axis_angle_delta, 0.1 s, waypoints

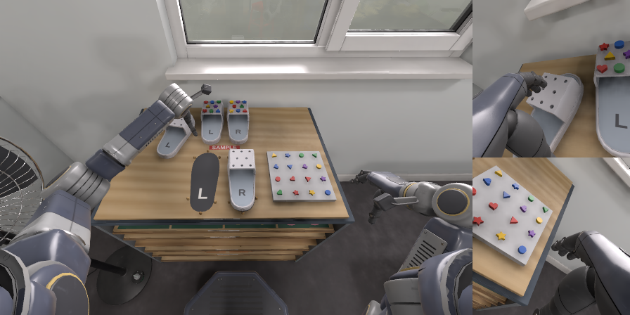R 340 -357 132, 0 0 -100, 100 0 0, 96, tips 15 -12 123, 21 106 124, 4 106 125, -13 107 122, -28 104 102. L 664 190 128, 15 -9 -98, -82 -57 -7, 96, tips 15 23 118, 21 -116 118, 4 -117 119, -13 -118 115, -28 -111 97. Base. Head 0 52. Camera 108 0 621, 61 0 -79, 0 -100 0

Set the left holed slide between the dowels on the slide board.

right position: 0.1 0.0 0.0
left position: 1.0 1.5 0.0; rotation: -0.21 -0.15 0.96 9.3; thumb: -0.1 0.0 0.0; index: 0.0 0.0 0.0; middle: -0.1 0.1 0.0; ring: 0.0 0.0 0.0; little: -0.1 -0.3 -0.3
base: 0.0 0.0 0.0
